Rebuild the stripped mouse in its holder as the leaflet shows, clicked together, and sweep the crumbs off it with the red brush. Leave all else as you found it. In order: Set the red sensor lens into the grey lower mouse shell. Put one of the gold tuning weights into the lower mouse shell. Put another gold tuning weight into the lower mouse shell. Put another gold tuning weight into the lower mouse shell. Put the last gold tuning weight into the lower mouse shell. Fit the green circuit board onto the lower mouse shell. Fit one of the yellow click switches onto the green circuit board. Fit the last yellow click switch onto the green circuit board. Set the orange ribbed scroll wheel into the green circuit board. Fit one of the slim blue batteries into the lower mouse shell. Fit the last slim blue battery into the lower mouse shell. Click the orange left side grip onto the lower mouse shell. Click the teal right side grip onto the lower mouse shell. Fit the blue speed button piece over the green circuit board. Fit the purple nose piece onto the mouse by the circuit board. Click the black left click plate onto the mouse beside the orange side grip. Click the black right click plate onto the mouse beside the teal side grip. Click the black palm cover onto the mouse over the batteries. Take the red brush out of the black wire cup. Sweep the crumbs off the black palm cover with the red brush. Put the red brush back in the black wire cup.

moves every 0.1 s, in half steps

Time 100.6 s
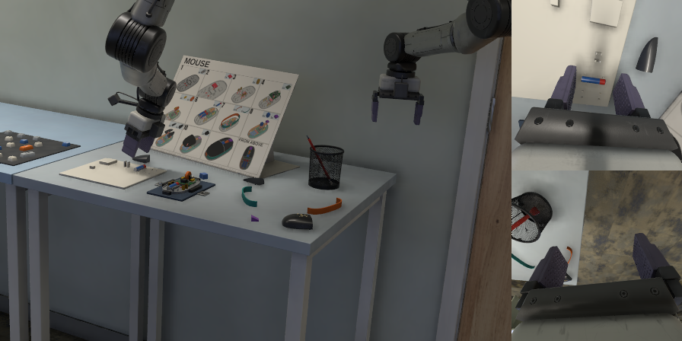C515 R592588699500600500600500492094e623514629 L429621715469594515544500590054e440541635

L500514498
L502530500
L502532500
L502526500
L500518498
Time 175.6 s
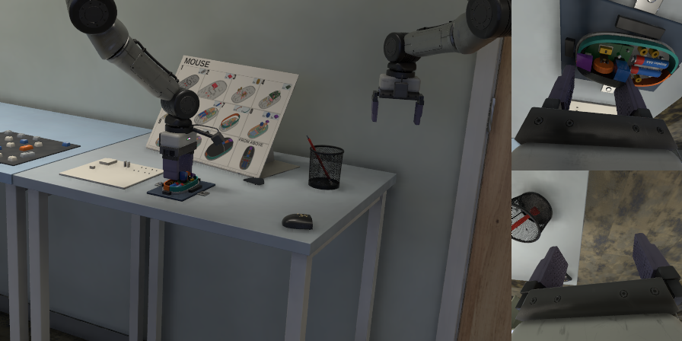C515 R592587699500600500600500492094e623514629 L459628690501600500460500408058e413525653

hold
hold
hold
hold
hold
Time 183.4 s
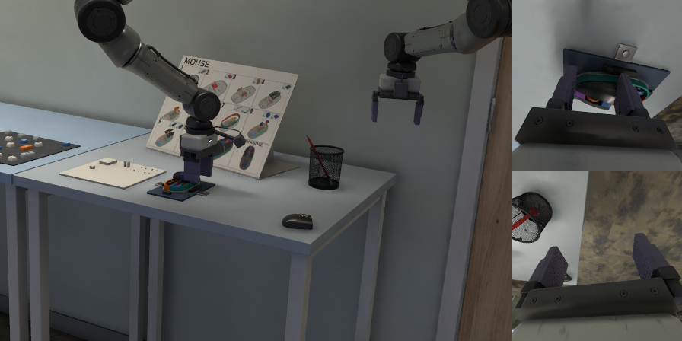C515 R592588699500600500600500492094e623514629 L472627684500600499460500409053e418529652

L498510500
L500510500
L500514500
L500518500500500498500
L498522500
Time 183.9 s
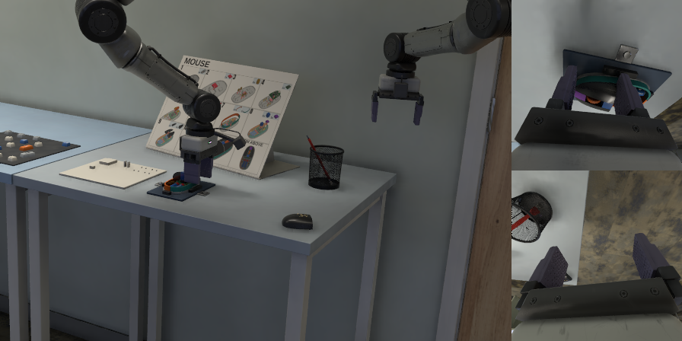C515 R592588699500600500600500492094e623514629 L472628684500600500460500408053e418530652

L498522500
hold
hold
hold
hold
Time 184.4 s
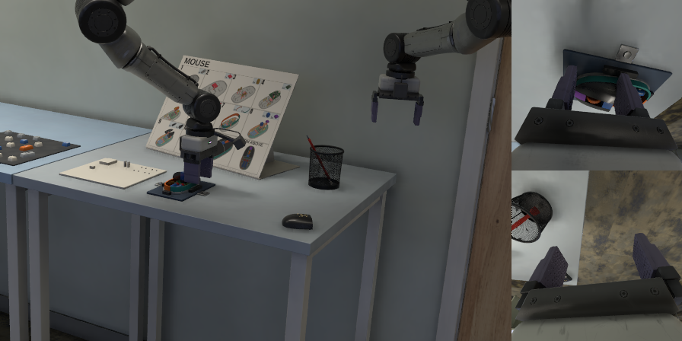C515 R592588699500600500600500492094e623514629 L472628684500600500460500408053e418530652

hold
L498512500
L498504500500500498510
L498502500500500498505
hold
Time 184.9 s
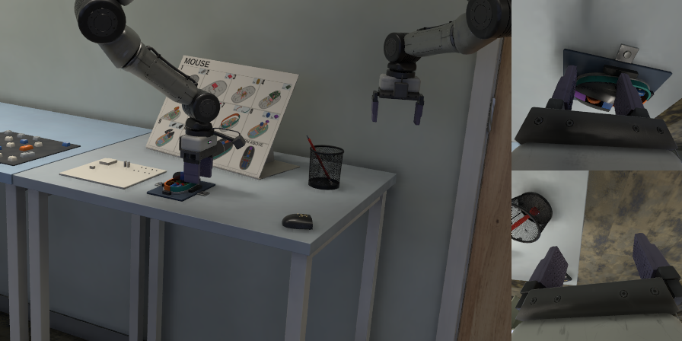C515 R592588699500600500600500492094e623514629 L472628684501600500460500408053e418530652

hold
hold
L498502498
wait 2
L498474498
L503450492500500500510
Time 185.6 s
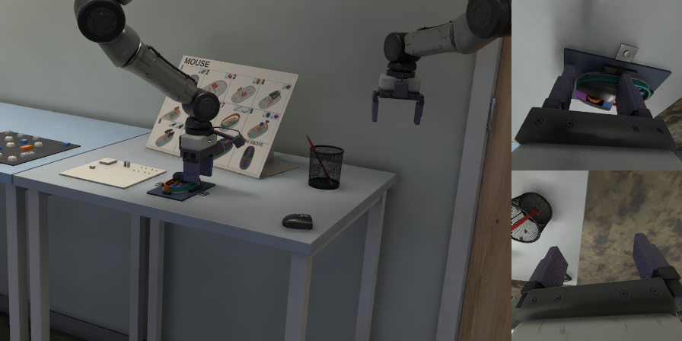C515 R592587699500600500600500492094e623514629 L472626684501600500460500408058e417529651

L528454469500492500500
L559472440500484500500e514512467
L581488418500480500500
L586498411500476502500
L589500405500476502500
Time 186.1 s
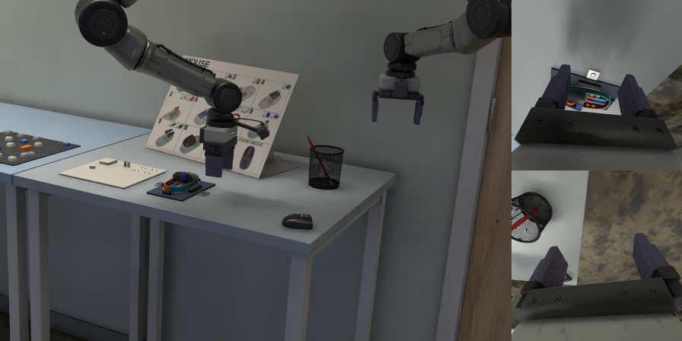C515 R592587699500600500600500492094e623514629 L488619668500600500474500404068e422532641

L591500405500476500500
L589500407500476500500
L589502407500476500500
L589502405500476500500
L586500409500476500500e572512446
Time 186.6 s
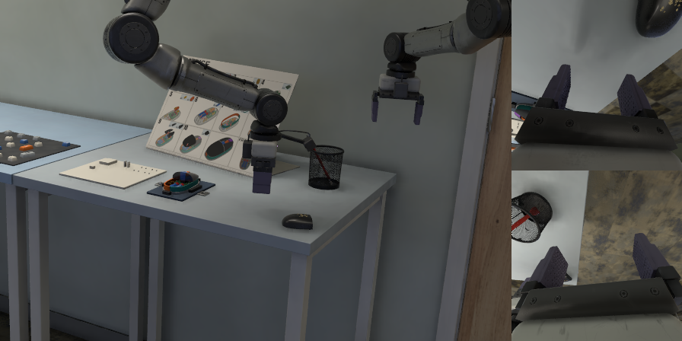C515 R592587699500600500600500492094e623514629 L513619642500600500497500400068e441539624

L577502418500478500500e565508453
L564508433500482500500
L539526456500490500500
L516540482
L502530498
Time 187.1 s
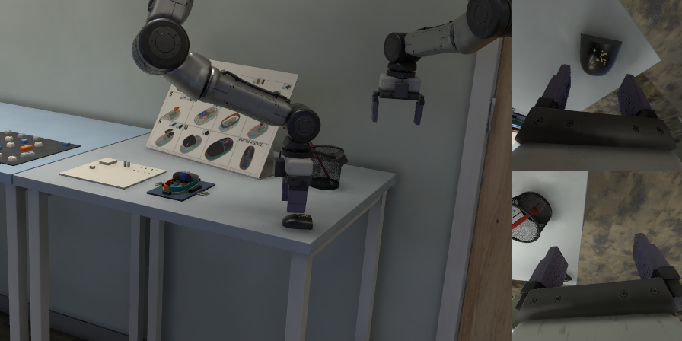C515 R592587699500600500600500492094e623514629 L527623627500600500510500401068e455541616

hold
hold
hold
hold
L498516500500498500500
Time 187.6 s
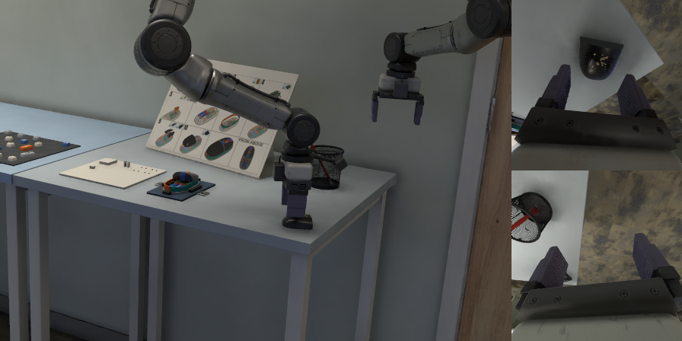C515 R592588699500600500600500492094e623514629 L527625627500600500510500401068e456541616

L498532500
L500532502
L500524502
L500518500
L500512500
